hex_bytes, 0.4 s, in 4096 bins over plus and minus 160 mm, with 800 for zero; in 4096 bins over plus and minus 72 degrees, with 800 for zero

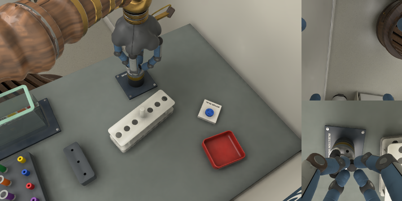R -26 568 457, 1 100 0, -15 0 -99, 17, tips 0 -18 179, 19 0 179, 0 18 179, -18 0 179. L -165 578 964, 0 100 0, -6 0 -100, 195, tips 0 110 179, 110 0 179, 0 -110 179, -110 0 179. Base. Camera 688, 2 86 50, 100 -2 0

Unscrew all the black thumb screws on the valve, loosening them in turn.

7FB8017FC7FF7FE7BAFFF80085D7B97778007A98007727A18868007AC800800800800800800000800800800800800800800800800800800800800800800
